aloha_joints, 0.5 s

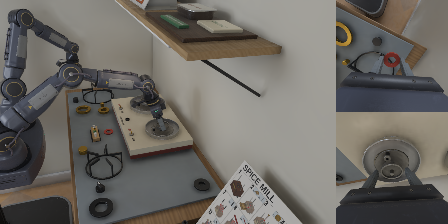R joints -29 70 -54 45 27 59 8, 724 -125 118, 35 -7 -93, 17 98 0, 76. L joints 19 15 -21 101 -13 53 -11, 358 472 108, 0 0 -100, -35 94 0, 46. Torso joints 474. Base. Camera 348 -1190 827, 31 81 -50, 94 -33 4
[0.328, 0.266, -0.363, 1.764, -0.230, 0.917, -0.194, 0.42, -0.509, 1.229, -0.949, 0.790, 0.478, 1.025, 0.140, 0.69, 0.474, 0.000, 0.000, 0.000]

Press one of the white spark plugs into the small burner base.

[0.069, 0.293, -0.283, 1.733, -0.295, 1.028, 0.160, 0.34, -0.671, 1.096, -0.981, 1.033, 0.477, 1.017, 0.055, 0.35, 0.474, 0.000, 0.000, 0.000]
